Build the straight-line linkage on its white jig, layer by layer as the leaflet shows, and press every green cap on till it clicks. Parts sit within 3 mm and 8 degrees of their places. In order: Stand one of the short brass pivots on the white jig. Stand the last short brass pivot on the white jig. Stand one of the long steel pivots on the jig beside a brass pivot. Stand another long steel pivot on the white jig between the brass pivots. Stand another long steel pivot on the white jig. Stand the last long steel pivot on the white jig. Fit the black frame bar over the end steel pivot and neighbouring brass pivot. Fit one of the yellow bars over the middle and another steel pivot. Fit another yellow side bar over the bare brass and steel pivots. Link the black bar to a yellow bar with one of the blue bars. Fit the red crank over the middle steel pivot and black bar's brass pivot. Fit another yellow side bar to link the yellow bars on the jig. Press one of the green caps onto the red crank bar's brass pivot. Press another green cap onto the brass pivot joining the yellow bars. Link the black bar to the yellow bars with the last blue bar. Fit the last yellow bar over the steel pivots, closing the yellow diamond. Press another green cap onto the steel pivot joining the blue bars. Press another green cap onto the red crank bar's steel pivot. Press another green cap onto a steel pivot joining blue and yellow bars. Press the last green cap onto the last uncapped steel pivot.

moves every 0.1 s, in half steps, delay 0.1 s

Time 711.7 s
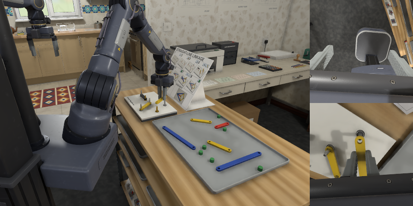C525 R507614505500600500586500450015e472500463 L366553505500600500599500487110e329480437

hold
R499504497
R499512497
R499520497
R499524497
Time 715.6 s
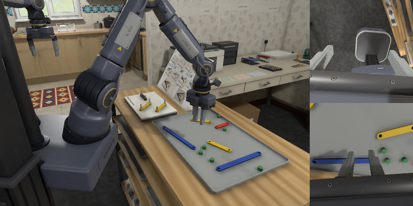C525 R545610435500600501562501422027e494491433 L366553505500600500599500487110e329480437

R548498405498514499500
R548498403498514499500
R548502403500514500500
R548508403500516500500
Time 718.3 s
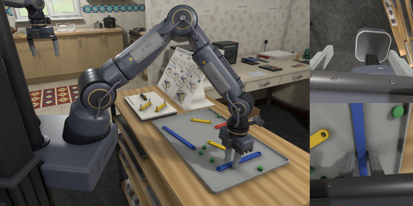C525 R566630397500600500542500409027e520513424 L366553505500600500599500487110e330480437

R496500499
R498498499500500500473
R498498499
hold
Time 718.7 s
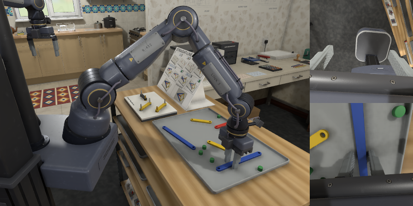C525 R566630397500600500542500409026e521514424 L366553504500600500599500487110e330480437

hold
hold
hold
R499482497500498500500
R497464501500494500500
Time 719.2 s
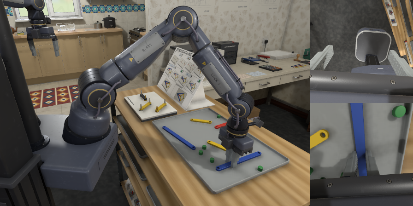C525 R566630397500600500542500409016e521514424 L366553505500600500599500487110e330480437

R491438512500484500500
R484422526500472500500
R472430551500466500500
R462450571500464500500
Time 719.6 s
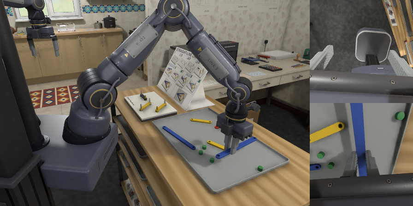C525 R564616401500600500556500417016e514505424 L366553504500600500599500487110e330480437

R454468585500460500500
R453484587500462500500
R453494589500462500500e464478520
R451496593502462501500
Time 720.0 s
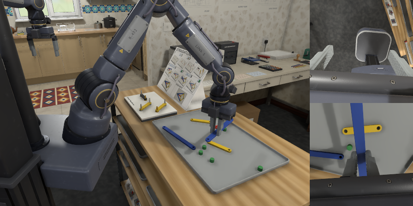C525 R554611420500600500577499436016e503495426 L366553505500600500599500487110e330480437

R451498593502462501500
R452498591500462500500
R453498589500462500500
R451498588502462501500
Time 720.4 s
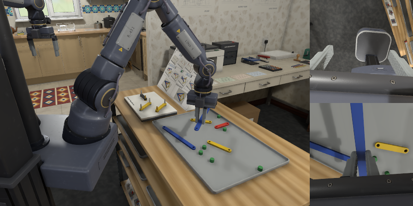C525 R542611443500600500594500465016e494491431 L366553505500600500599500487110e330480437

R450500590502460501500
R452498591500462500500
R453498593500462500500
R452498591502462501500
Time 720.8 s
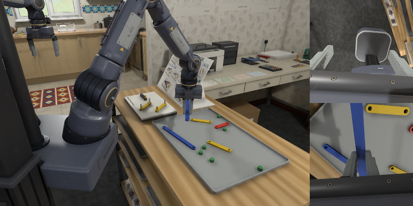C525 R533611460500600500600500490016e491490435 L366553505500600500599500487110e329480437

R453498589502462501500
R453498589500462500500
R452498591500462500500e478514547
R451498593502460501500
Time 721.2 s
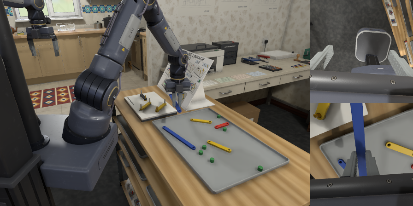C525 R522611480500600500598500519016e487492443 L366553504500600500599500487110e329480437

R452498591502462501500
R452498591503462499500
R452500591500462500500
R452500591500462500500
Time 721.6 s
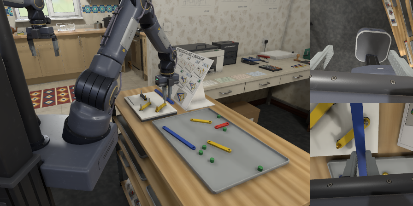C525 R512611500500600500588500547016e483496452 L366553505500600500599500487110e329480437

R457502584502464501500
R461502573502468501500
R471506553500476500500
R480508535501486498500
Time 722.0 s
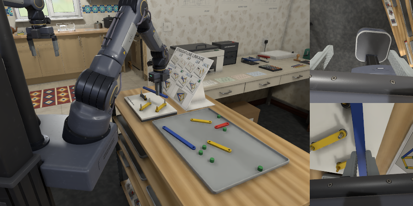C525 R502611518500600500573501568016e480502461 L366553505500600500599500487110e329480437

R491510518503492499500
R498508506
hold
hold
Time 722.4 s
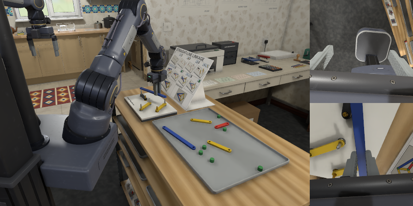C525 R501614522500600500570500572016e479505465 L366553505500600500599500487110e329480436

R499498497
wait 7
R499506497
R499516497
R499526497
R501532498500498500500
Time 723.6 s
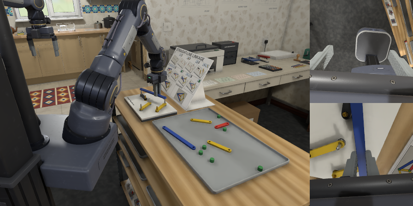C525 R501615522500600500570500572016e479506466 L366553505500600500599500487110e329480437

R499530497
R498522499
R499512497
hold
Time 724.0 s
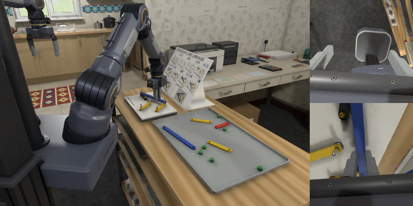C525 R501622522500600500569500572016e480509468 L366553505500600500599500487110e329480437

hold
R501500498500500500510
R501500498500500500508
hold
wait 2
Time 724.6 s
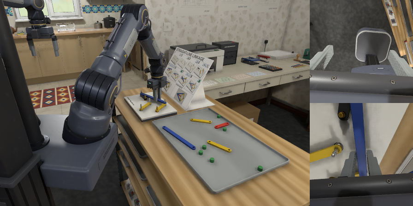C525 R501622521500600500569500572026e480509468 L366553505500600500599500487110e329480437

hold
R498490499
R498478499
R501462496500502500500
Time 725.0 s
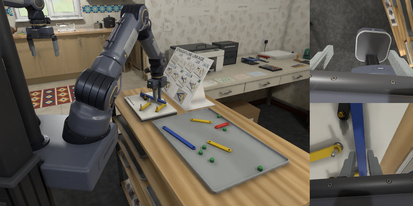C525 R501622522500600500569500572023e480509468 L366553505500600500599500487110e329480437

R502446494500506500500
R514448486500514500500e493474480
R533468470500524500500e501482481
R548486459500534500500
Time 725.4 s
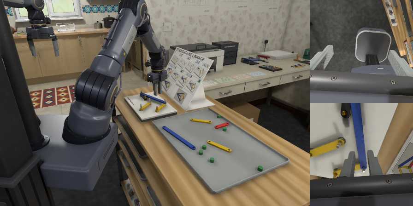C525 R502612520500600500573500568023e479504464 L366553504500600500599500487110e329480437

R551494456500536500500
R551496456500536500500
R550496455500536500500
R551498456500536500500
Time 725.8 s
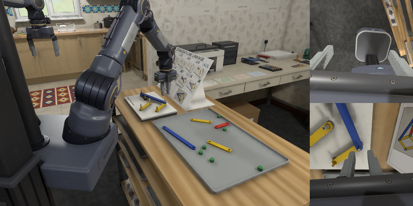C525 R514610510500600500590500544023e483501459 L366553505500600500599500487110e329480437

R552498454500538500500
R552500454500538500500
R550500455500536500500
R551498456500536500500
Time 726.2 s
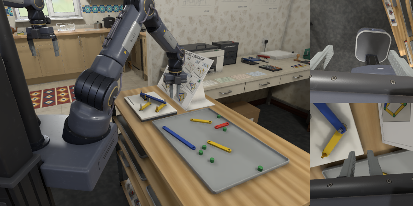C525 R526610501500600500599500517023e487501456 L366553505500600500599500487110e329480437

R551498456500536500500
R549498457500534500500
R550498455500536500500
R551498456500536500500
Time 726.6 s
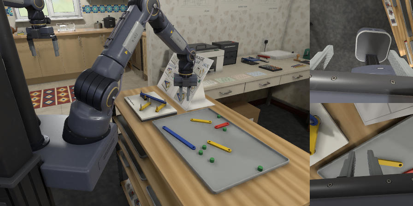C525 R538610492500600500599500490023e492501453 L366553505500600500599500487110e329480437

R554498454500538500500
R551498456500536500500e515512499
R550498455500536500500e516512502
R550498455501536498500e520512497
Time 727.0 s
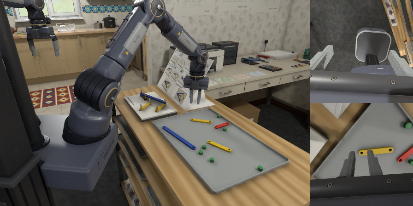C525 R548610483499600500594501466023e495503452 L366553504500600500599500487110e329480437

R549498457501536498500
R551500456498536499500
R551500456500536500500
R549506457500536500500
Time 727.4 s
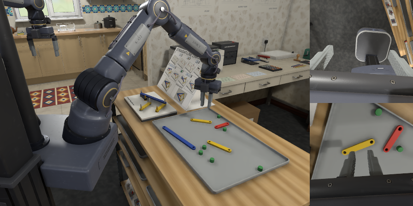C525 R560610474500600500581500441023e500506451 L366553504500600500599500487110e329480437

R550512455500536500500
R546522460501536498500
R536534467501536498500
R526540476500532500500
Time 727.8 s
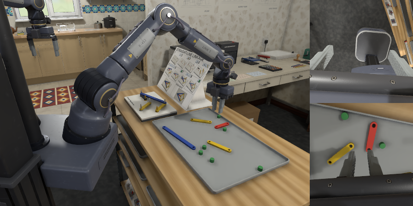C525 R571614465500600500562500421023e507512450 L366553504500600500599500487110e329480437

R511534487500522500500
R502524494501514498500
R500514496
R499506497500502500500
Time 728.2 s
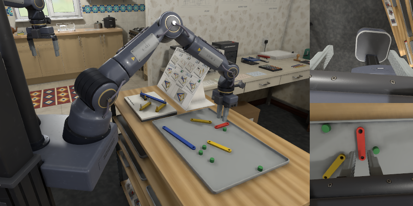C525 R575621462500600500546500411023e511518452 L366553505500600500599500487110e329480437

hold
hold
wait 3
R496498499
hold
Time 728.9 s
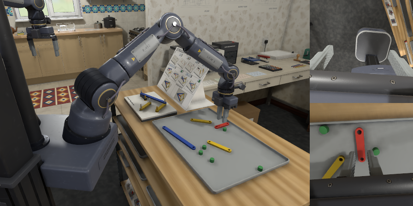C525 R575622462500600500545500411023e511519452 L366553505500600500599500487110e329480437

hold
hold
R498506499
R498516499
R496526499
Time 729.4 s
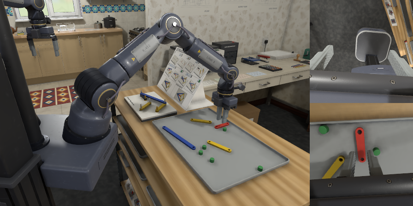C525 R574624462500600500545500411023e511520452 L366553505500600500599500487110e329480437

R498530499
R498524499
R498514499
R496506499
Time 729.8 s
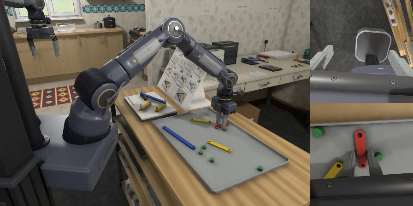C525 R574629462500600500545500411023e513523453 L366553505500600500599500487110e329480437

hold
R499498497
R499498497500500500477
hold
R498498499
hold
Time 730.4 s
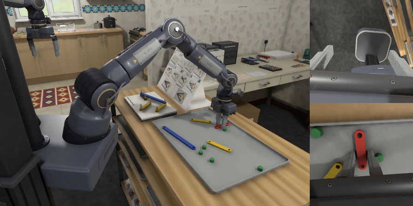C525 R574630462500600500545500411023e513524453 L366553505500600500599500487110e329480437

hold
hold
hold
hold
R498482499
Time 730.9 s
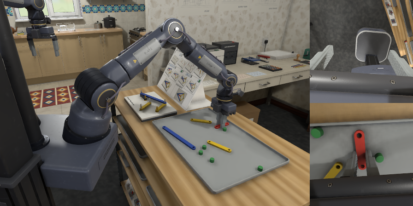C525 R574630462500600500545500411015e513524453 L366553505500600500599500487110e329480437

R496462500500496500500
R486438508500482500500
R472422517500470500500
R451426533500464500500
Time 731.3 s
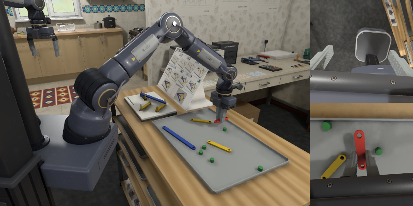C525 R573621463500600500553500415015e511519452 L366553505500600500599500487110e329480437

R432448542500462500500e448448506
R422468551500460500500
R419484554500462500500
R416492556500462500500
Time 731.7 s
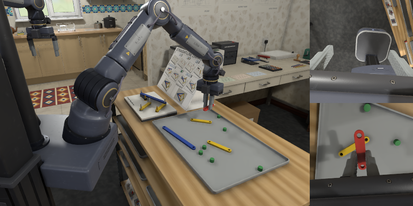C525 R558611473500600500575500434015e500506451 L366553505500600500599500487110e329480437

R416496557500462500500
R416498557499460502500
R416498557499462502500
R416498556500462500500
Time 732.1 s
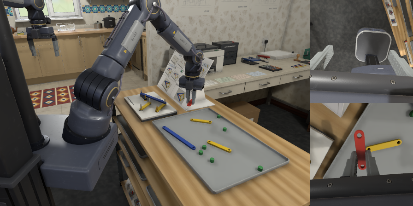C525 R537610488500600500593500463015e489500454 L366553505500600500599500487110e329480437

R416498556500462500500
R416498556500462500500
R418498556502462501500
R416500556502462501500e462500522
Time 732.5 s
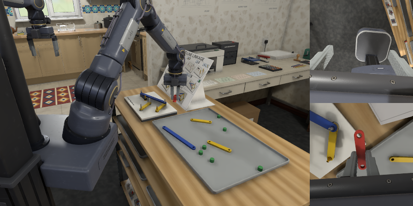C525 R521610498500600500599500487015e483498456 L366553505500600500599500487110e329480437

R414500555500460500500
R416498557500460500500
R418498556500462500500
R422500553500464500500
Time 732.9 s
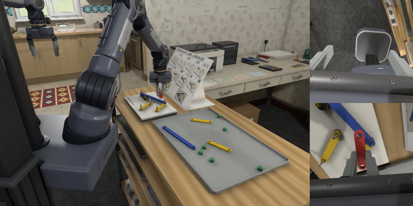C525 R502610511500600500599500517015e475498460 L366553505500600500599500487110e329480437

R428504547500466500500
R448506536502476501500
R463508524502484501500
R483510511500492500500
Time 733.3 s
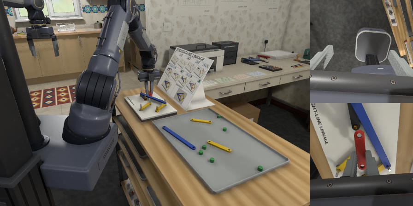C525 R489612520500600500592500538015e469501464 L366553505500600500599500487110e329480437

R492508503
R498504499
hold
hold
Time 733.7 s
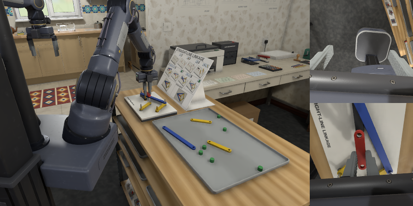C525 R487613521500600500591500540015e468502466 L366553505500600500599500487110e329480436

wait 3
R501500496
hold
hold
R501498498
hold
hold
R501506498
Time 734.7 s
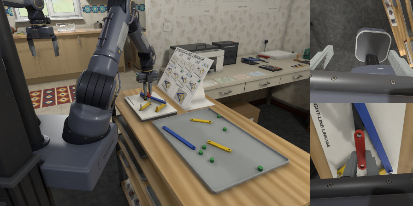C525 R487614521500600500591500540015e469502466 L366553505500600500599500487110e329480437

R501516498500498500500
R499526497
R499532497
R501530498
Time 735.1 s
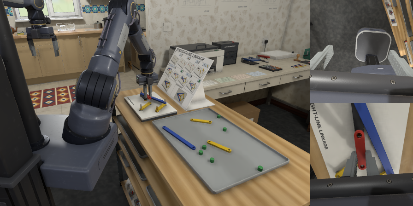C525 R487618521500600500591500541015e469504468 L366553505500600500599500487110e329480437

R501524498
R499514497
hold
hold
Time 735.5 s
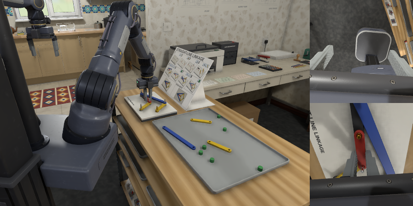C525 R487622521500600500591500541015e470507470 L366553505500600500599500487110e329480437

R501502498500500500510
R501502498500500500508
hold
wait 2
R499496497
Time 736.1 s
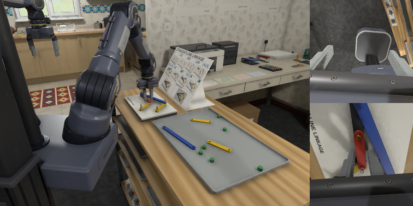C525 R488623521500600499591500541025e470507470 L366553505500600500599500487110e329480437

R499488497
R498476499
R501460498
R506444496500496500504
